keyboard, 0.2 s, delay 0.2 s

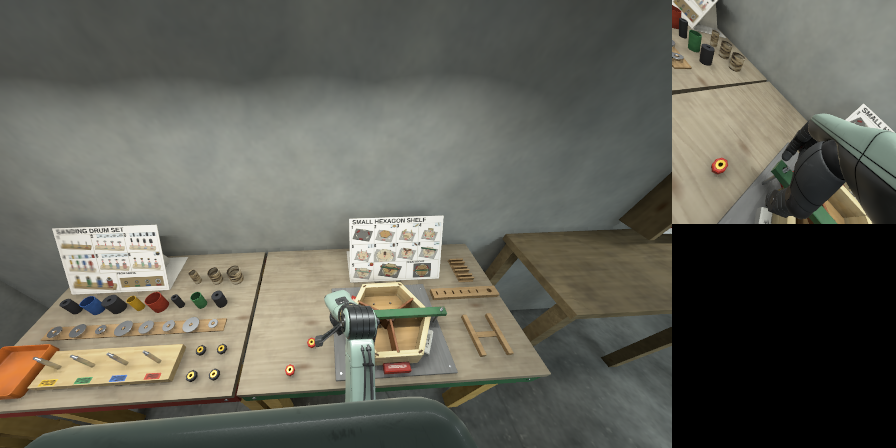R -1 746 345, 1 100 0, -32 0 95, 33, tips 19 20 149, 20 92 150, 8 52 90, -13 48 79. Base. Head 86 42. Camera 902, 0 67 74, 100 0 0

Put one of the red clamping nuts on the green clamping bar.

> a30 f36 s7 q2 x3 thumb -1 -8 2 index -2 10 2 middle 0 0 3 ring 0 -1 3
